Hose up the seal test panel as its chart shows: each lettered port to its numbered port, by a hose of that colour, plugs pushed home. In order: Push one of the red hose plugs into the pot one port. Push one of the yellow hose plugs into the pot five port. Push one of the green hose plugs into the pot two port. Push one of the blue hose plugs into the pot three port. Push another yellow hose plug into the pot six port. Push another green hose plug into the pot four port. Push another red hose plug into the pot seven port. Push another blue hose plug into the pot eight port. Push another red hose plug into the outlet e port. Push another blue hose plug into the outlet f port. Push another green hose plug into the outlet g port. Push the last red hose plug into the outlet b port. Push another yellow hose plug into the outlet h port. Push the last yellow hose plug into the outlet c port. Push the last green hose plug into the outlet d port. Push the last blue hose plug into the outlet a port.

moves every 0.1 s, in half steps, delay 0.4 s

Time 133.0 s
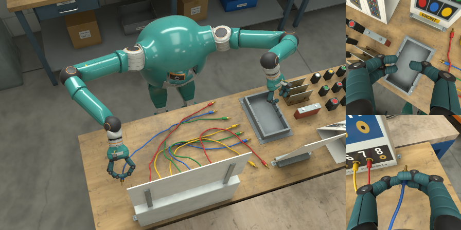C560 R452847370518565426402507482000t500489630i512497626m488514632e393803470 L627828456540588476428515432022t500520630i512481631m488481631e642808525

R540528480i500501500e531488467
R542532479
R536528481
R520520489
hold
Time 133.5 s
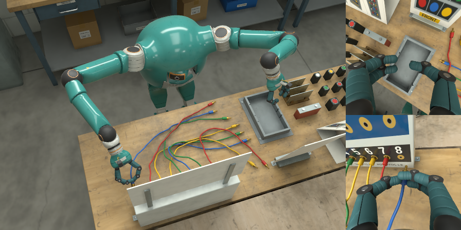C560 R462850367543561433411513456000t500489631i512498627m488514632e396803466 L627827456540588476428515432022t500520630i512481631m488481631e642808525

hold
hold
hold
hold
R501500489496498499500
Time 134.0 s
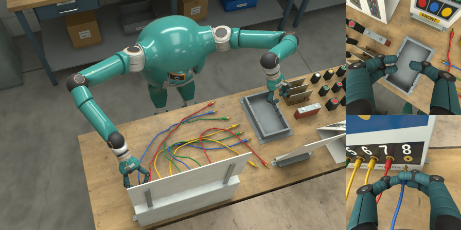C560 R470856363543561433412513455001t500488631i512499627m488513633e402802460 L627828456540588476428515432022t500520630i512481631m488481631e642808525

R503500479493498498500
R504500476495500497500
R503500481496500499500
R504500483
R504500484
hold
